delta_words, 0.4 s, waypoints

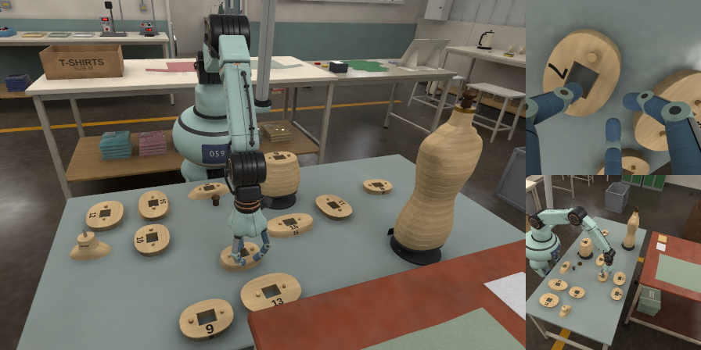R -19 583 608, 2 100 -3, 45 -3 -89, 42, tips 0 -45 146, 18 10 146, -18 10 146. Base. Camera 635, 2 49 87, 100 -3 0

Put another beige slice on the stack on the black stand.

R right 2 down 34 near 2 tipaway 0 open 1t500500500i500500500m500500500 B500500500
